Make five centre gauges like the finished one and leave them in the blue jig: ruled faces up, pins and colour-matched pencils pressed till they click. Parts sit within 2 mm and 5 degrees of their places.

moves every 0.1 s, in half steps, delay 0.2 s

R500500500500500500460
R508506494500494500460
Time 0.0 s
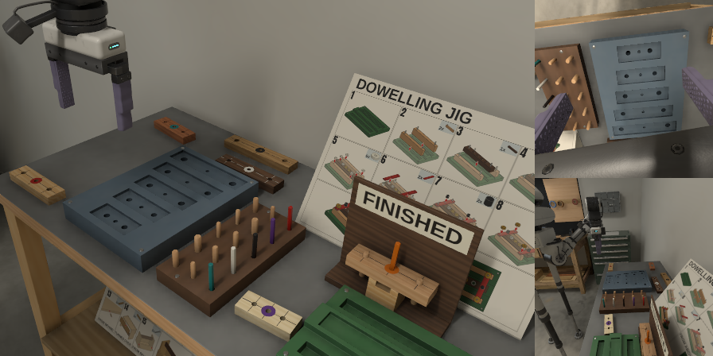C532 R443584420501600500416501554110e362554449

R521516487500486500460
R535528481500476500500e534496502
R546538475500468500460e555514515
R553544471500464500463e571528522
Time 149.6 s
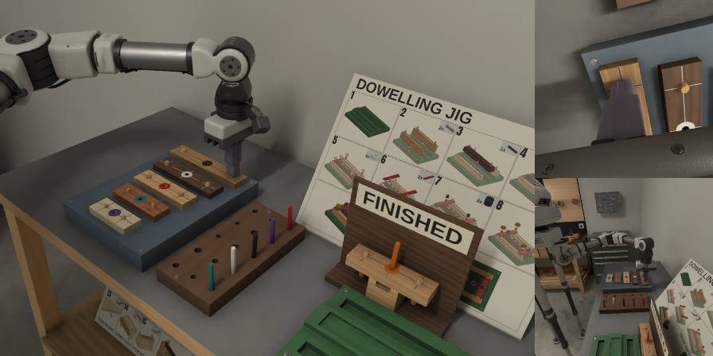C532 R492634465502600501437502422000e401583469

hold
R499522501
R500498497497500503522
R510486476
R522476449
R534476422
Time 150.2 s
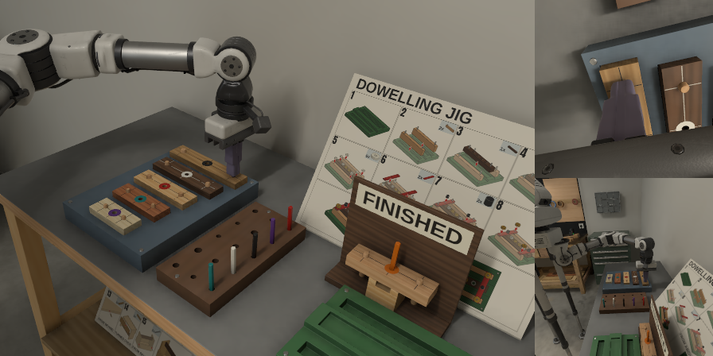C532 R492634465500600500437500422000e402582468

R541482409
R546484402
R546482399
R544484401500500500500
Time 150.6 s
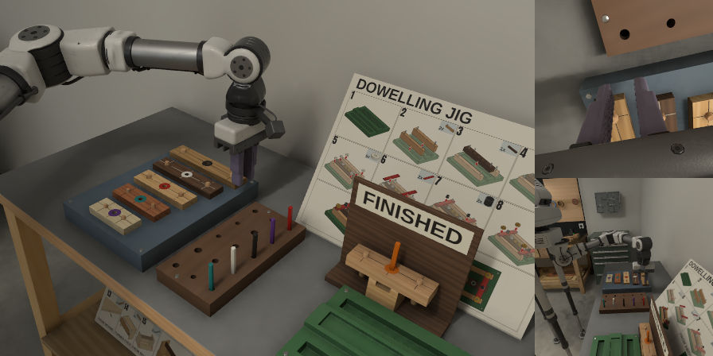C532 R499629448500600500437500422022e413578465

R541488406
R536492423
R528496440500500500500
R517500466
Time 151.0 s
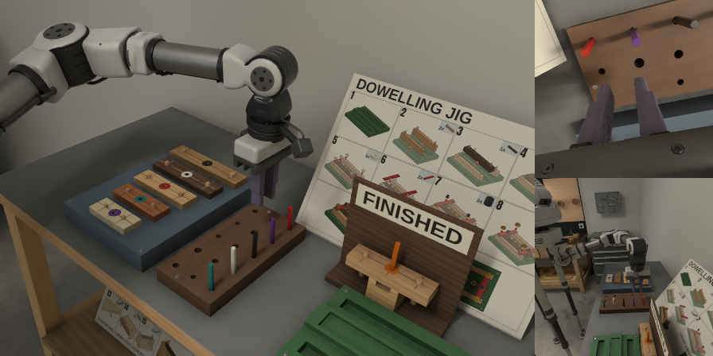C532 R508626428500600500437500422022e425576459

R505502486
hold
hold
hold
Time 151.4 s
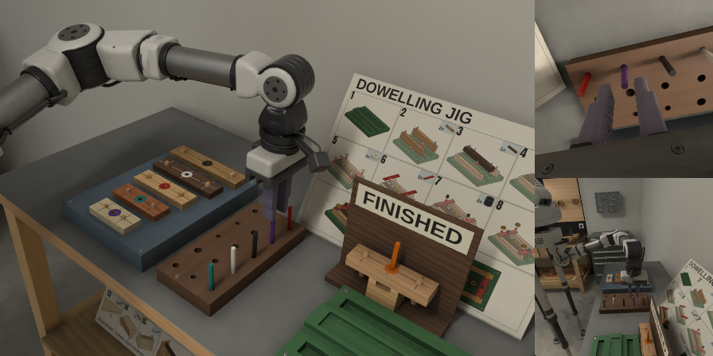C532 R511626421500600500437500422022e429575457

R500520500
R499538501
R499542501
R500534500
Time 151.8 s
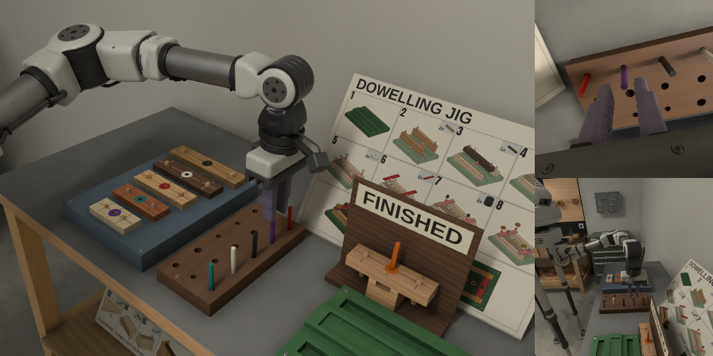C532 R511629421500600500437500422022e429577458

R500520500
hold
hold
R500500500500500500478
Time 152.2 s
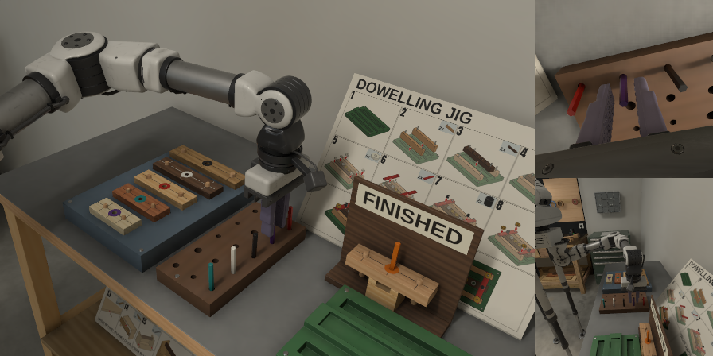C532 R511635422500600500437500422022e429579458

hold
hold
hold
hold
hold
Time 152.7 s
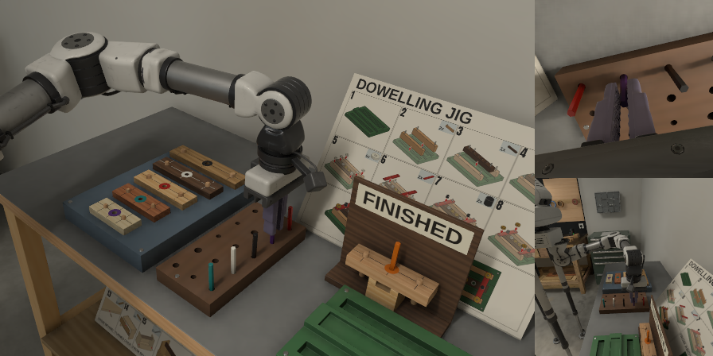C532 R511635422500600500437500422006e429579458

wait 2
R500492500
R500482500
R500466500
R494458500
R473464505
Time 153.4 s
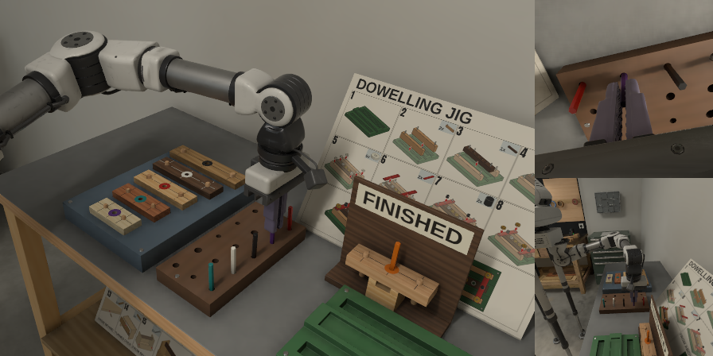C532 R511632422500600500437500422006e428578458

R445478508
R418486512
R403488514501500501500
R394488514
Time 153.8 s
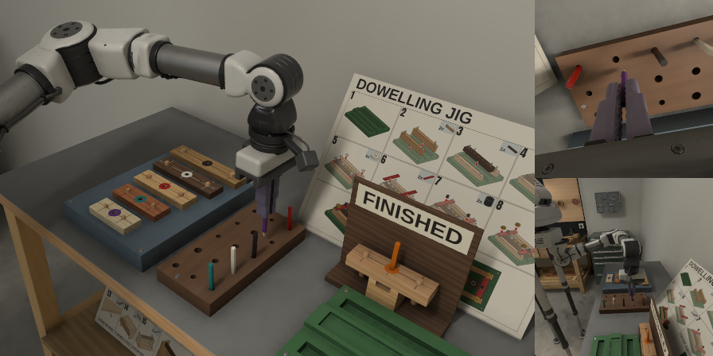C532 R504626423500600500437500422006e419574461

R391488514500500503500
R388488517500500503500e401502521
R388488517
R390490515500500503500
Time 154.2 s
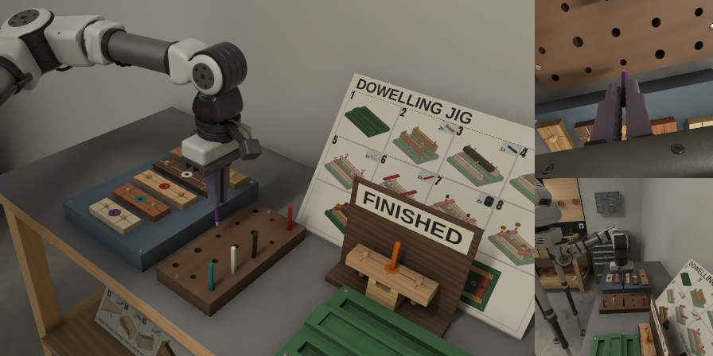C532 R482623426500600501437501422006e399573467

R390490515501500504500
R391490514
R398490512
R415498512
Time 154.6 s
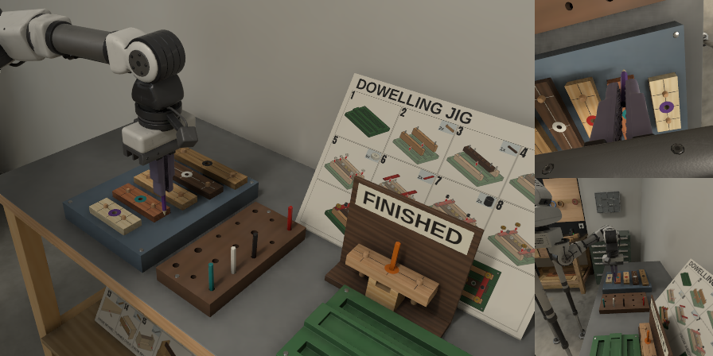C532 R459621429498600502437501422006e376573467

R435508509
R465510505
R487506502501500501500
hold
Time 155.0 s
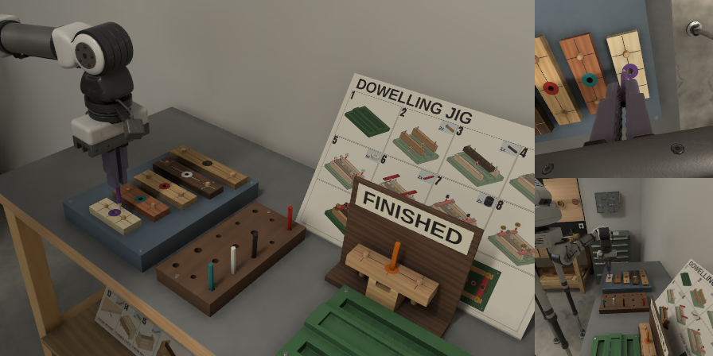C532 R442621431498600502437500422006e361577465

hold
hold
R501508499
R501516499
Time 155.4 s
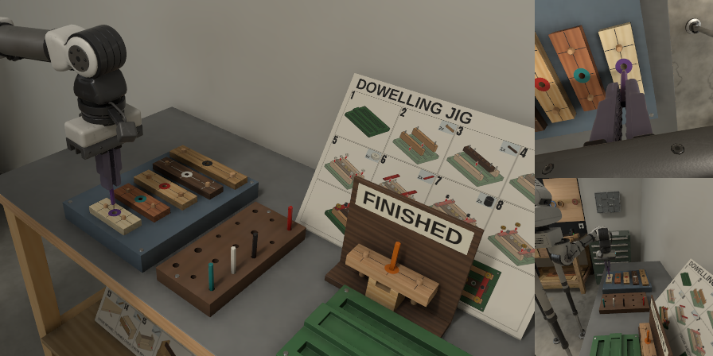C532 R442621431497600502437500422006e361576465

R501522499499500499500
R500526500
R500528500
R500528500
